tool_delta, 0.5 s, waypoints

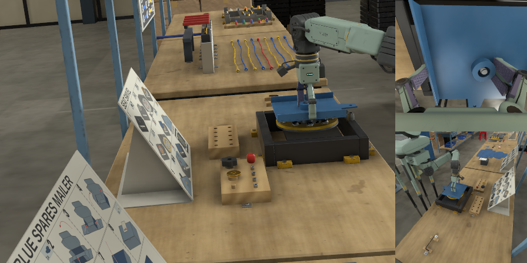R 276 504 1746, 0 100 2, 1 -2 100, 119. Base. Camera 614, -3 29 96, 100 9 0

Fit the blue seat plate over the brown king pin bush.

R499500506497500500491
